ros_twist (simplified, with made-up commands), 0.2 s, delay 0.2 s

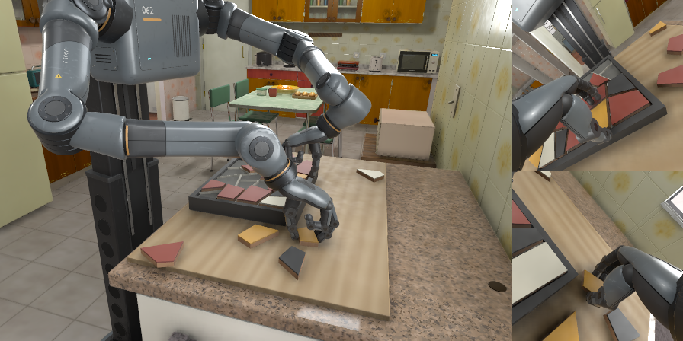R 610 -140 28, 2 1 -100, 83 55 2, 33, tips 17 20 123, 25 68 125, 6 70 125, -13 40 67. L 482 78 68, -9 -1 -100, 97 25 -9, 64, tips 16 -6 124, 27 -86 125, 6 -86 125, -13 -41 60. Base. Camera 846 -752 414, -47 80 -36, 86 51 2

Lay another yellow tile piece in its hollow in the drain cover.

right_twist: {linear: {x: 0.001, y: 0.000, z: 0.023}, angular: {x: 0.00, y: 0.00, z: 0.00}}
right_gripper: {position: 0.015}
right_thumb: {thumb_x: 0.000, thumb_y: 0.018, thumb_z: -0.001}
right_index: {index_x: 0.000, index_y: -0.009, index_z: -0.001}
right_middle: {middle_x: 0.000, middle_y: -0.011, middle_z: -0.001}
right_ring: {ring_x: 0.000, ring_y: 0.000, ring_z: -0.006}
left_twist: {linear: {x: -0.001, y: 0.004, z: 0.019}, angular: {x: 0.00, y: 0.00, z: 0.00}}
left_gripper: {position: 0.065}
left_thumb: {thumb_x: 0.000, thumb_y: 0.000, thumb_z: 0.000}
left_index: {index_x: 0.000, index_y: 0.000, index_z: 0.000}
left_middle: {middle_x: 0.000, middle_y: 0.000, middle_z: 0.000}
left_ring: {ring_x: 0.001, ring_y: -0.001, ring_z: 0.006}
cmd_vel: {linear: {x: 0.000, y: 0.000}, angular: {z: 0.00}}
